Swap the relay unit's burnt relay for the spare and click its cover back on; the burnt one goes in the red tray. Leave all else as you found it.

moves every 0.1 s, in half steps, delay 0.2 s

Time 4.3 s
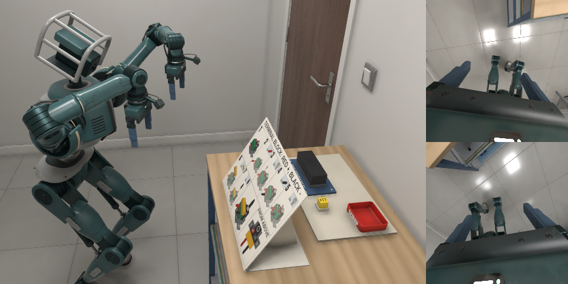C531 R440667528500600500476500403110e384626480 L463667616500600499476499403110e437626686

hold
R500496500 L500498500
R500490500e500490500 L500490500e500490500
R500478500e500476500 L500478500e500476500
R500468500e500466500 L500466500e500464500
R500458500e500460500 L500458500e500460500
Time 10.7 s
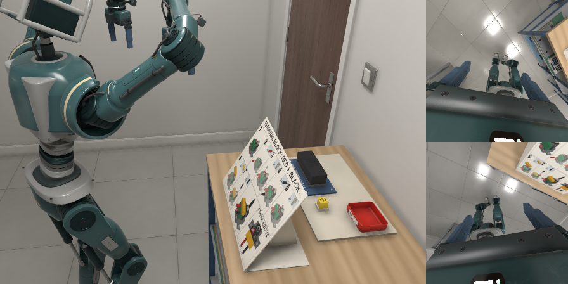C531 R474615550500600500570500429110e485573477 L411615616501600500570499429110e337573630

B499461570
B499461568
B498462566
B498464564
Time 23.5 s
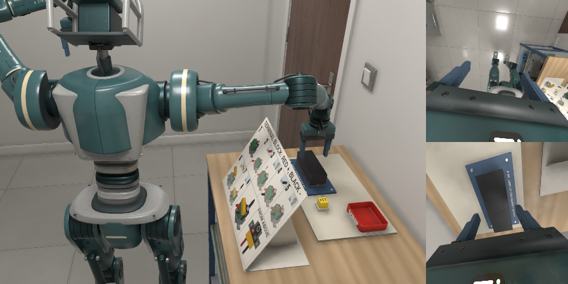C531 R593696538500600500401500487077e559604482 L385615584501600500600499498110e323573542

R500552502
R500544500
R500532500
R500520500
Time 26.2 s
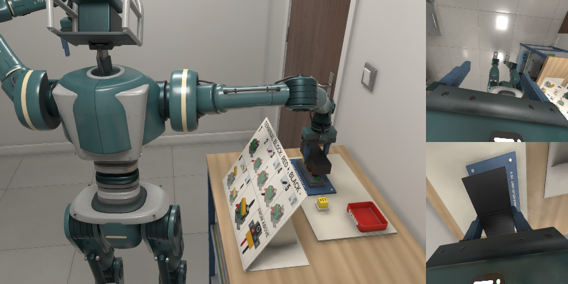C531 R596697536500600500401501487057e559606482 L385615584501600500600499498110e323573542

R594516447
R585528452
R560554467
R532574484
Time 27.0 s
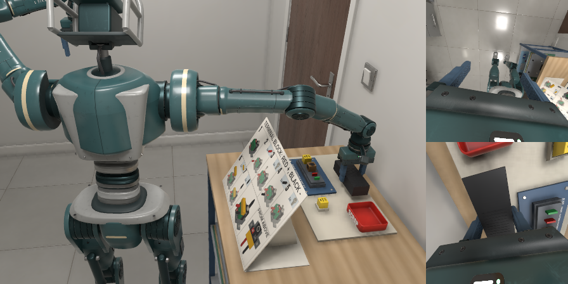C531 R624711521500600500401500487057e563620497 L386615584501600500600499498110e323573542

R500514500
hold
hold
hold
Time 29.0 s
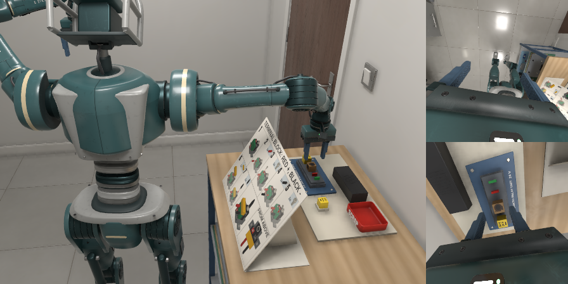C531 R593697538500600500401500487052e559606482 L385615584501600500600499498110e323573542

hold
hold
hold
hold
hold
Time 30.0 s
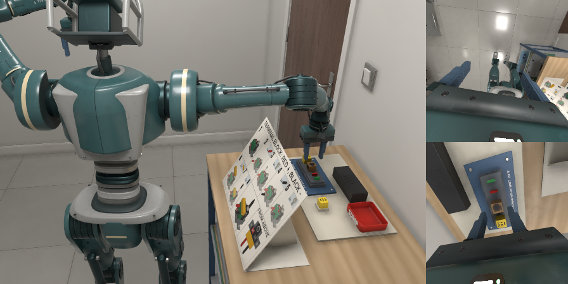C531 R593698538500600500401500487045e559606482 L385615584501600500600499498110e323573542

R500538500
R500524500
R500510500
hold
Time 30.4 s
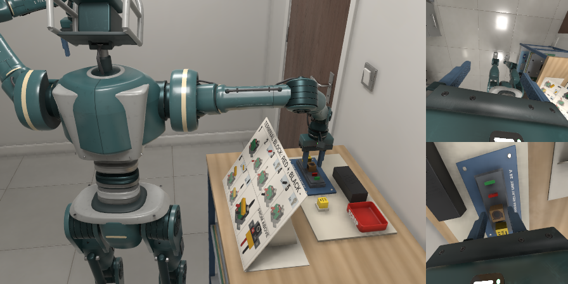C531 R593707539499600500401499487045e561609486 L386615584501600500600499498110e323573542

hold
R500500500500500498460
R500500500500500500460
R500500500500500500460
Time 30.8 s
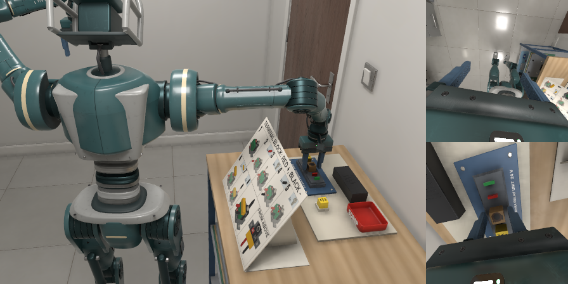C531 R593708539500600500401500487045e561609487 L385615584501600500600499498110e323573542

hold
hold
hold
hold
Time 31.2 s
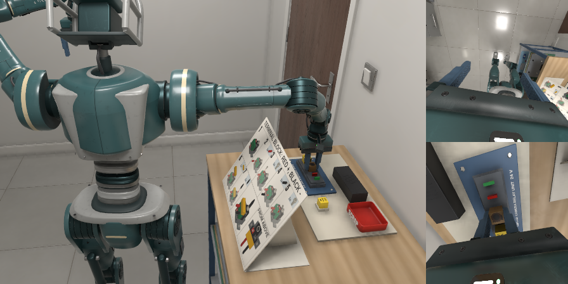C531 R592708538500600500401500487027e561609487 L385615584501600500600499498110e323573542

hold
R500492500
R500480500
R502450498e493488474
R506426491
R520440459
R538472430
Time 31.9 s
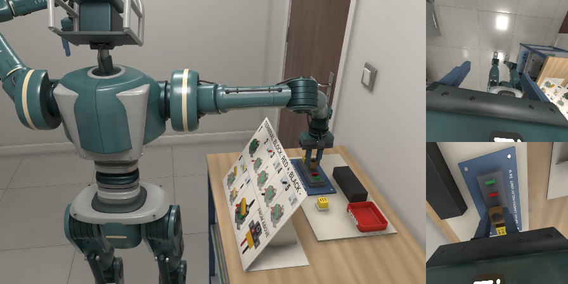C531 R593702538500600500401500487027e560608485 L386615584501600500600499498110e323573542

R552492410
R555500407
R554502405e490504469
R553504407
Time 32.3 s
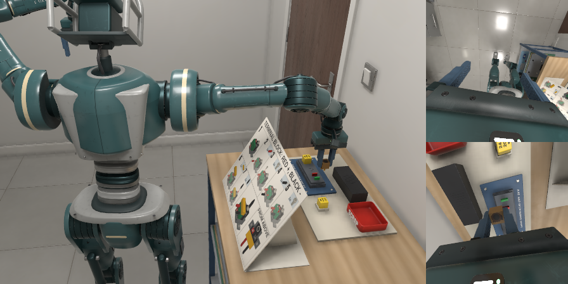C531 R601696523500600500401500487027e557603477 L386615584501600500600499498110e323573542

R553504407
R555504407
R556504405
R553506407
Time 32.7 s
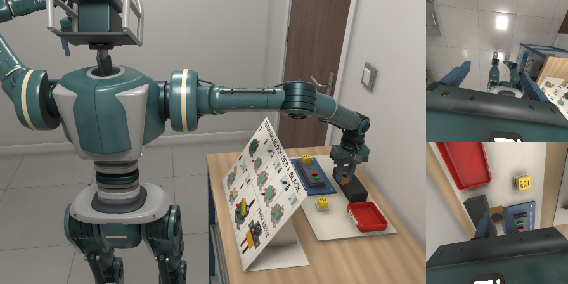C531 R612697504499600500401500487027e556605471 L386615584501600500600499498110e323573542

R547516418
R538526434
R524530460
R509526484
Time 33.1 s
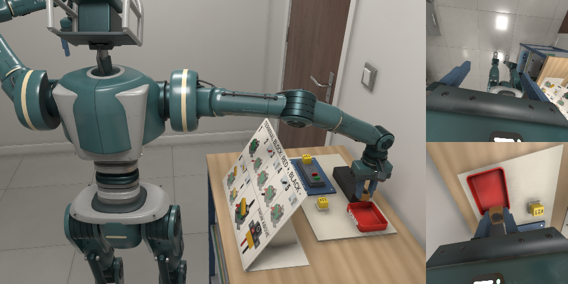C531 R623700484499600500401499487027e557613472 L385615584501600500600499498110e323573542

R503516496
hold
hold
hold
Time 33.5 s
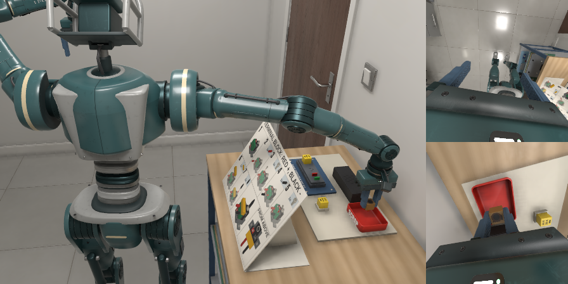C531 R625704481500600500401500487027e558616473 L385615584501600500600499498110e323573542

R500512500
R498524500
R500534502
R500538500e503530507 Le500500500
R500530502
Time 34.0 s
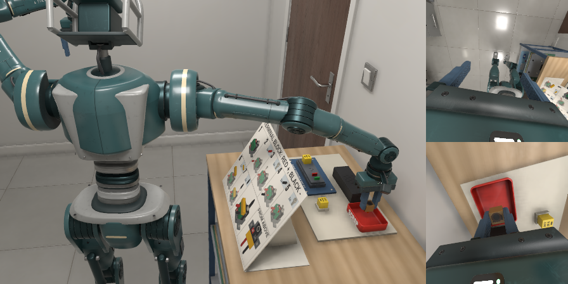C531 R625707481500600500401500487027e558619474 L385615584501600500600499498110e323573542

R500518500500500500513
R500508500
hold
R500500500
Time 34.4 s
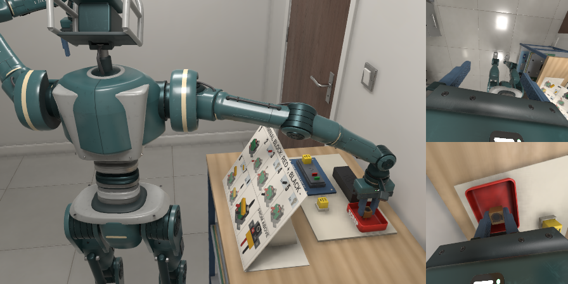C531 R625713482500600500401500487032e559623475 L386615584501600500600499498110e323573542

hold
hold
R500474500
R496450501
R467444510500500500503
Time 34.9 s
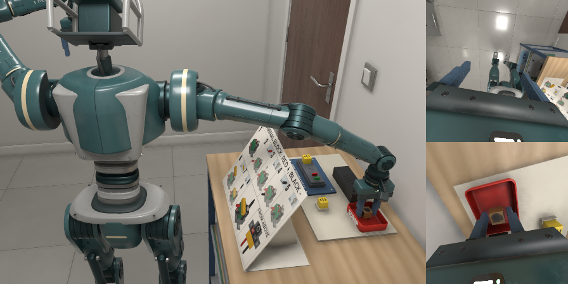C531 R625713482500600500401500487040e559623475 L385615584501600500600499498110e323573542

R438454526500500500505
R417472539
R404492544e469438463
R402504542e474452475
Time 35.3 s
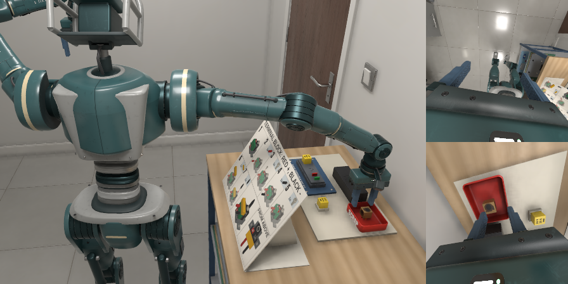C531 R616702485500600500401500487045e554606466 L385615584501600500600499498110e323573542

R413506538500500500503e480460486
R435504528e489472496
R458502518
R480502506502500502500
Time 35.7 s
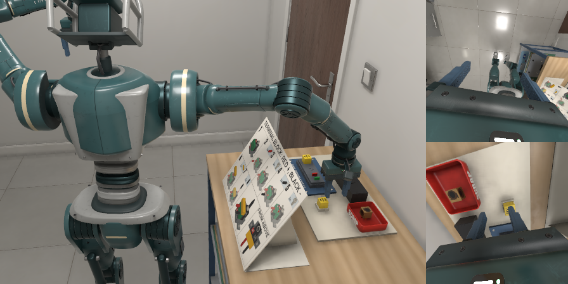C531 R597702494501600500401501487048e549597463 L385615584501600500600499498110e323573542

hold
hold
hold
hold
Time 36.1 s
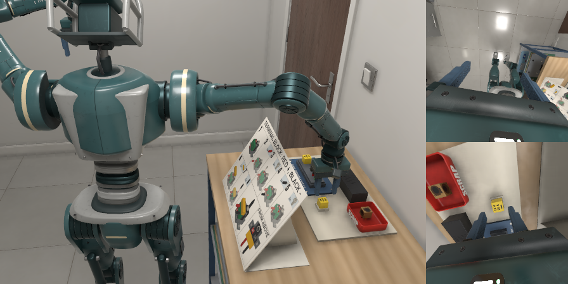C531 R593703495500600500401500487048e549596462 L385615584501600500600499498110e323573542

R498516498500500500497
R498532498
R498544498
R500546498
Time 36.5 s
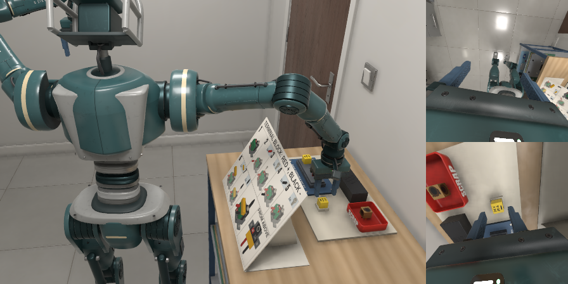C531 R593705495500600500401500487045e549597463 L385615584501600500600499498110e323573542

R500538500
R500524500
R500510500
hold
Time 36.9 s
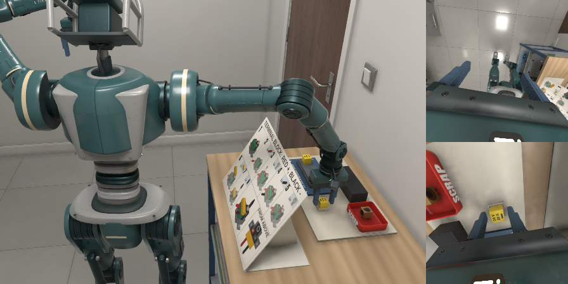C531 R593713495500600500401500487045e552602466 L386615584501600500600499498110e323573542

hold
R500500500500500500460
R500500500500500500460
R500500500500500500460
R500500500500500500464
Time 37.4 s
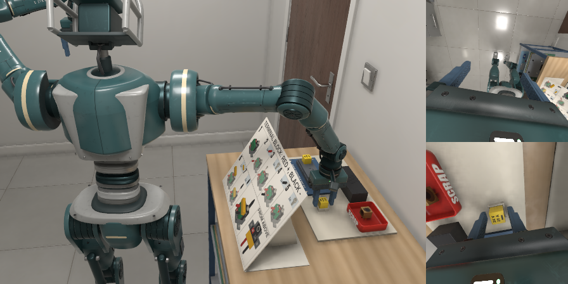C531 R593714494500600500401500487041e553602466 L385615584501600500600499498110e323573542

hold
hold
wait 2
R500476500
R499450504
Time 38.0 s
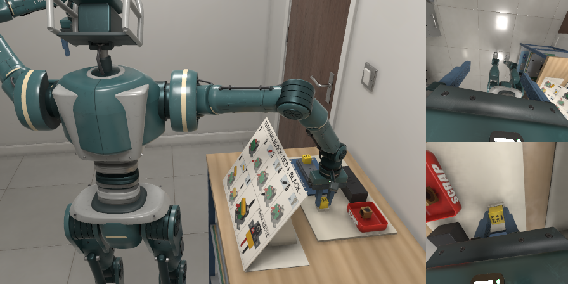C531 R593714494500600500401500487027e553602466 L385615584501600500600499498110e323573542

R499434524
R498432553
R499452579e508488522
R497478599e521508537
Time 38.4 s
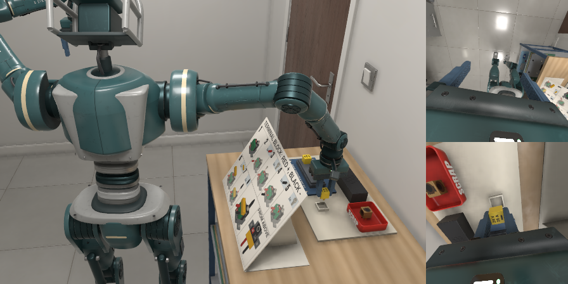C531 R593703498500600500401500487027e550597465 L385615584501600500600499498110e323573542

R497492607e529520549
R499494608
R498494602
R497498597
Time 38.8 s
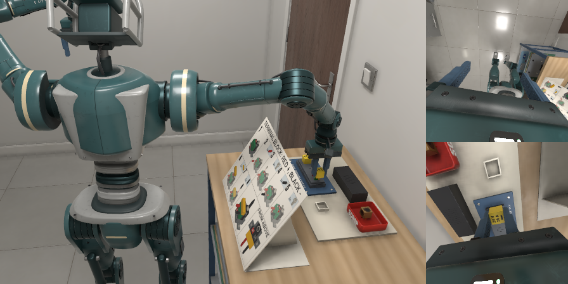C531 R593698521500600500401500487027e555598474 L386615584501600500600499498110e323573542

R497512575
R499528549
R499532524
R500528508
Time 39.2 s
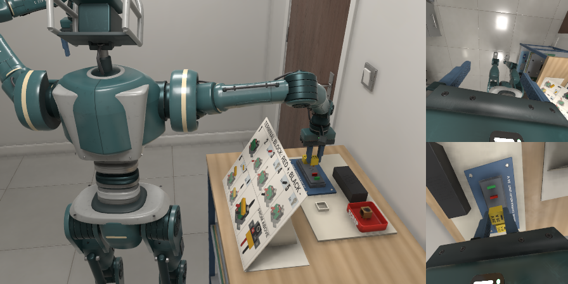C531 R592701538500600500401500487027e560604484 L386615584501600500600499498110e323573542

R502516500
R500506498
hold
hold
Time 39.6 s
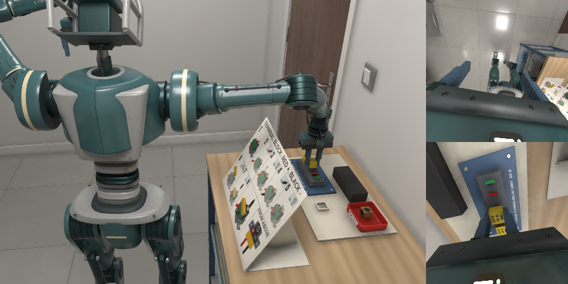C531 R593704539500600500401500487027e560606486 L386615584501600500600499498110e323573542

R500500500
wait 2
R500506500
R500514500
R500516500
R500514500
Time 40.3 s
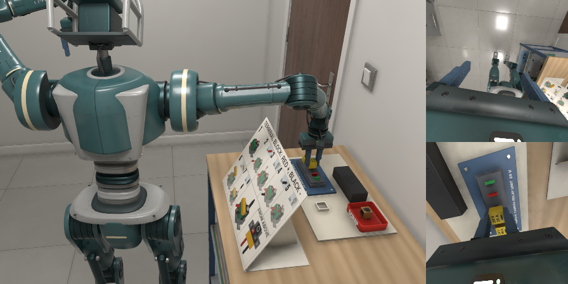C531 R592705538500600500401500487027e560607487 L385615584501600500600499498110e323573542

R500516500
R500522500
R500526500
R500528500
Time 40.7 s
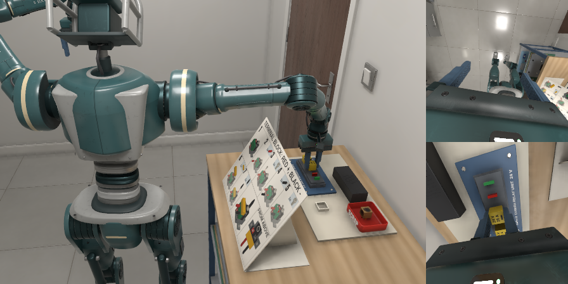C531 R592707539500600500401500487027e561607487 L385615584501600500600499498110e323573542

R500522500
R500520500
R500510500
R500498500
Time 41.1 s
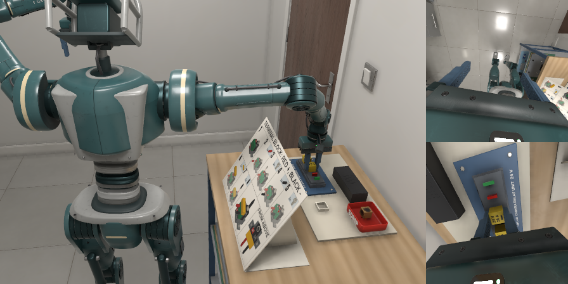C531 R592709539500600500401500487027e561608488 L385615584501600501600499498110e323573542

R500496500
hold
hold
hold
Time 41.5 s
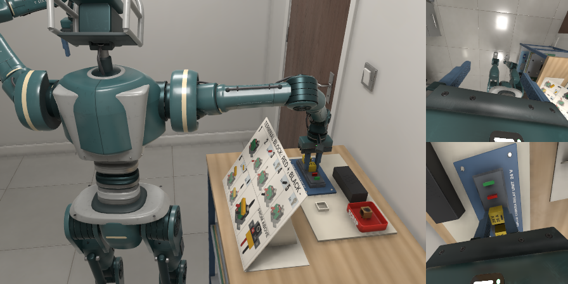C531 R592709539500600500401500487027e561608488 L386615584501600500600499498110e323573542

hold
R500496500500500500515
hold
hold
hold
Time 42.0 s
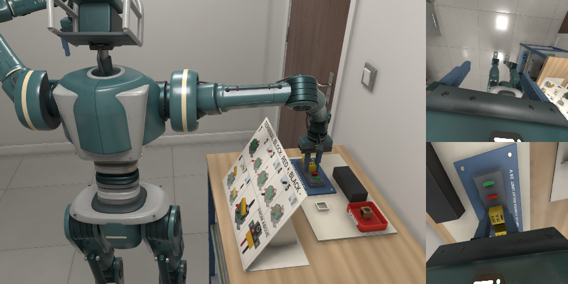C531 R593708539500600500401500487036e561608488 L386615584501600500600499498110e323573542

R500492500500500500504
R500472500
R511456494500500500508
R530448482e493490474
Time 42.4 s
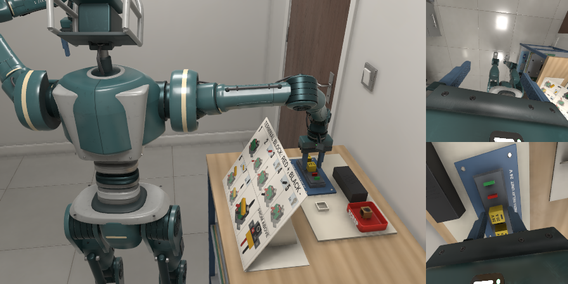C531 R593707539500600500401500487046e561607487 L386615584501600500600499498110e323573542

R553460470500500500508
R571486461
R578508456500500502507
R582514455
